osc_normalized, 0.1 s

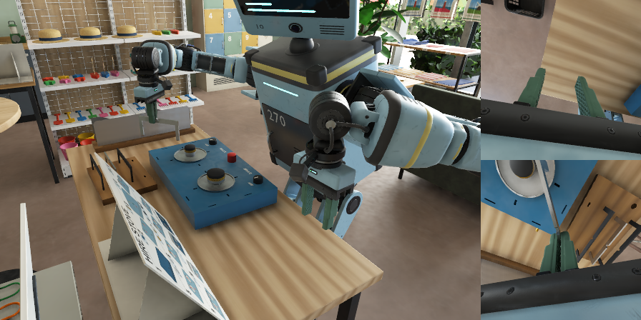R 444 -310 209, 0 0 -100, 77 64 0, 3. L 341 403 216, 0 1 -100, 6 -100 -1, 46. Base. Camera 745 779 614, -46 -76 -46, -86 52 0

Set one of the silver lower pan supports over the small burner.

[-0.083, 0.050, -0.005, 0.007, 0.006, 0.199, 1.00, 0.000, 0.000, 0.000, 0.000, 0.000, 0.000, 0.17, 0.000, 0.000, 0.000]
